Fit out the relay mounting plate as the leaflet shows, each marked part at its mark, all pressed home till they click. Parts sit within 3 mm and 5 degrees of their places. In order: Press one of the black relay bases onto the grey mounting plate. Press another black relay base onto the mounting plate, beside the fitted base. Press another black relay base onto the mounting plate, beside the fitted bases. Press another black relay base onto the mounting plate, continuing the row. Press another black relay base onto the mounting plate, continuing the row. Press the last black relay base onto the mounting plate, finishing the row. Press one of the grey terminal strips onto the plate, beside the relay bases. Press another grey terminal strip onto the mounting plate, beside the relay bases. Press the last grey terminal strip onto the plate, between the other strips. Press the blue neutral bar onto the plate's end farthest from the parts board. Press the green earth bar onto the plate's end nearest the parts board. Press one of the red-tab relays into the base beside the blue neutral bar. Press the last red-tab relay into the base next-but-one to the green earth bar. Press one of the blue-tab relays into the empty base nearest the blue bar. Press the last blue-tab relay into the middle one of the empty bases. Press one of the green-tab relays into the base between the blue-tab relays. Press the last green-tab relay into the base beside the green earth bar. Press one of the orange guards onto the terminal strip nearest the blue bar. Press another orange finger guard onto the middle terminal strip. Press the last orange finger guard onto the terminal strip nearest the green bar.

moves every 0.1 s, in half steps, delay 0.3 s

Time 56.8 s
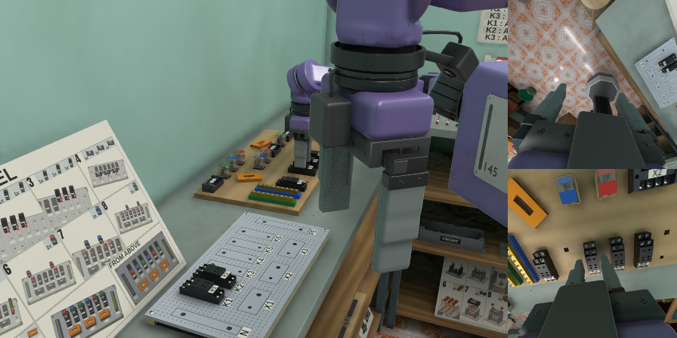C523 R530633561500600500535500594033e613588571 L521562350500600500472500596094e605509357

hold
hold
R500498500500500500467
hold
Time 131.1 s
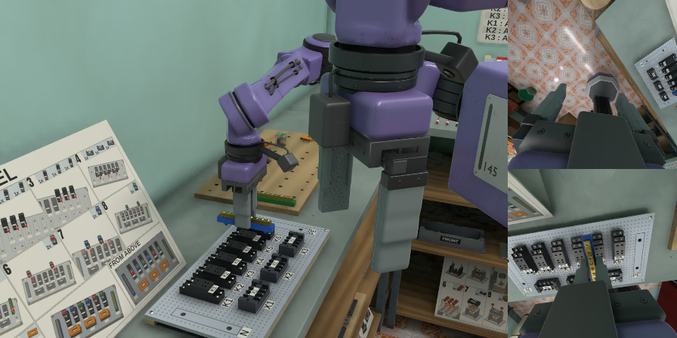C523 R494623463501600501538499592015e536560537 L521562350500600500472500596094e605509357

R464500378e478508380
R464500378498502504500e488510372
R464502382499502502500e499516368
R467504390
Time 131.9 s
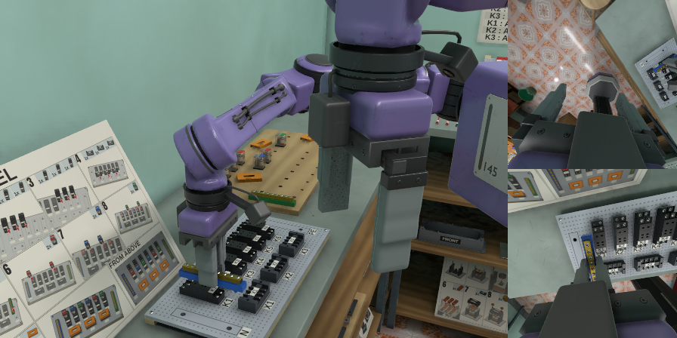C523 R482624419502600501540499592015e528563491 L521562350500600500472500596094e605509357

R496502500499502502500
hold
hold
R500514500
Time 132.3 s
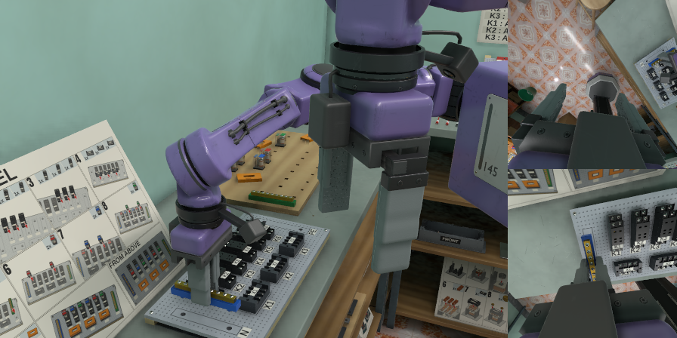C523 R481626413500600500540500592015e530565481 L521562350500600500472500596094e605509357

R499530502
R499538502
R499534502
R500528500
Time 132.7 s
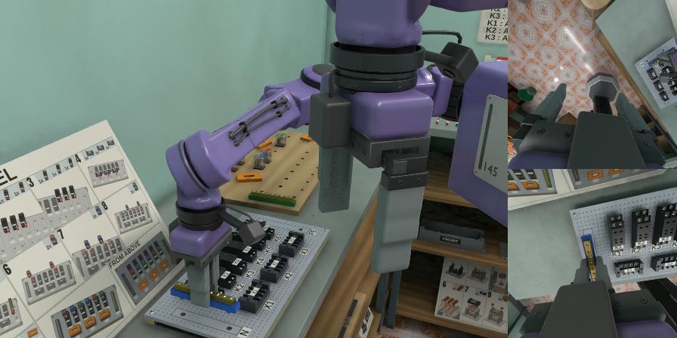C523 R481628413500600500541500591015e530565481 L521562350500600500472500596094e605509357

R500524500
R500520500e498516499
R500520500
R500524500
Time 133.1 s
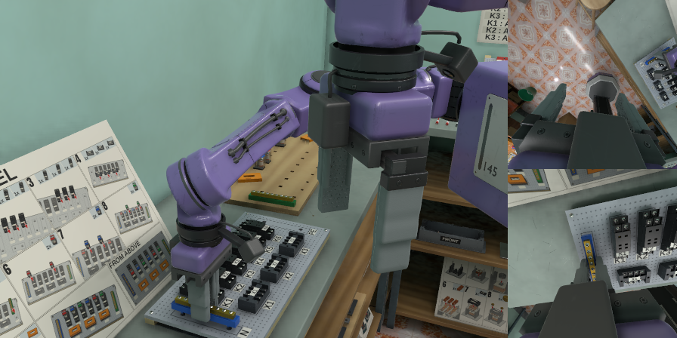C523 R480634414500600500541500591015e530568480 L521562350500600500472500596094e605509357

R500524500
R499524502
R499522502
R499508502
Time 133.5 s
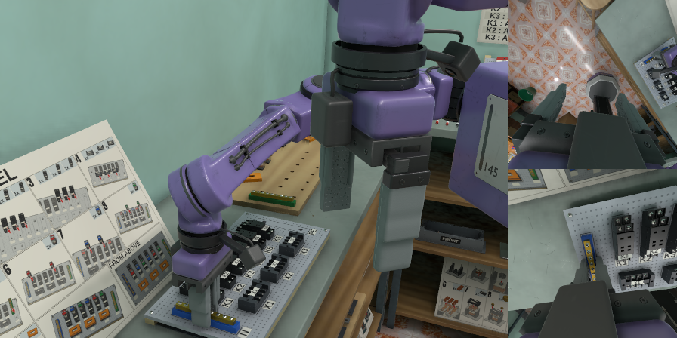C523 R480636414500600500541500591015e530570480 L521562350500600500472500596094e605509357

R499496502
R499492502
hold
hold
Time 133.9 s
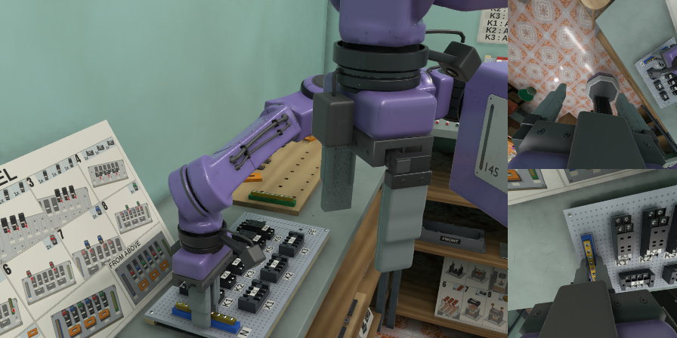C523 R480636414500600500541500591015e530570480 L521562350500600500472500596094e605509357

R500492500500500500511
hold
R500494500
hold
R500498500
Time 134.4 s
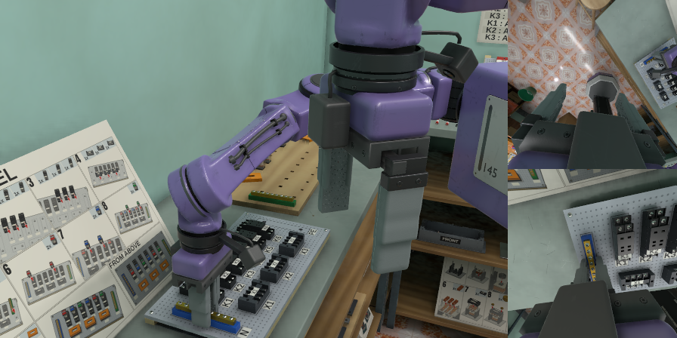C523 R480636413500600500541500591020e530570481 L521562350500600500472500596094e605509357

R499476502
R501452507
R508434530e490464546
R518434561e483464585
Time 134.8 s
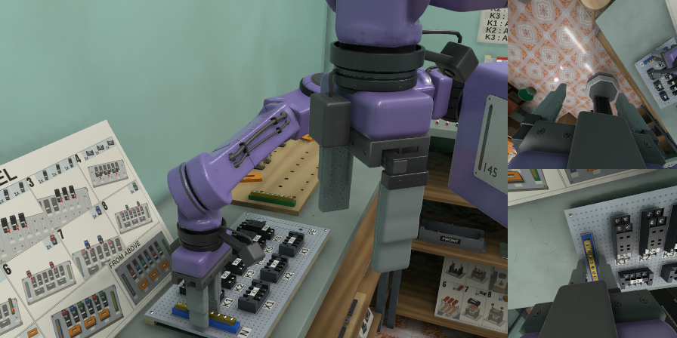C523 R480635413500600500541500591026e530569480 L521562350500600500472500596094e605509357

R527456596500498500500e484470622
R532482618e492476637
R536500629501496498500e505484643
R537504629e514494636
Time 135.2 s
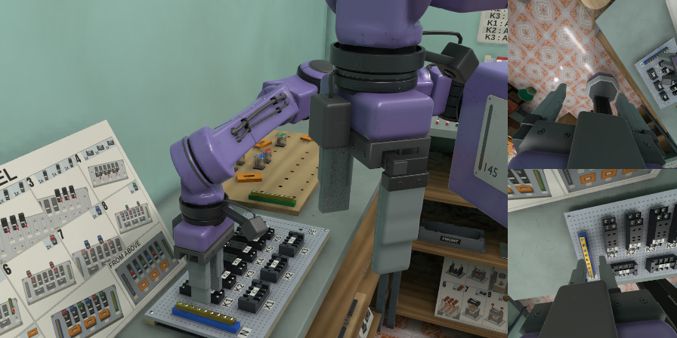C523 R482625418500600500541500591026e528564488 L521562350500600500472500596094e605509357

R539506630e525502632
R538508632501498498500
R538508632
R538508632
